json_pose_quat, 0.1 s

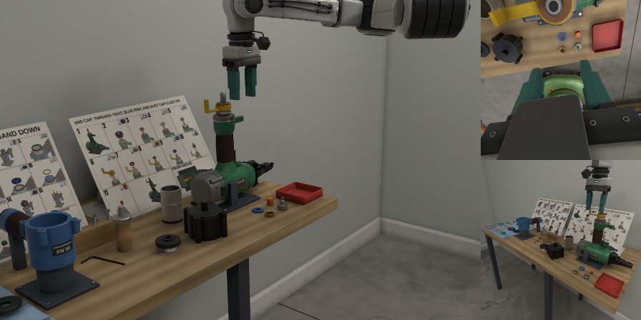R 830 79 316, 0 0 -100, 23 -97 0, 52. Camera -342 912 555, 79 -55 -28, -58 -81 -3
{"arm": {"position": [0.830, 0.079, 0.316], "rotation": [0.001, -0.993, -0.117, 0.001], "gripper": 0.052}}

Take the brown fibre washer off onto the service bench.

{"arm": {"position": [0.872, 0.085, 0.339], "rotation": [0.001, -0.993, -0.116, 0.002]}}
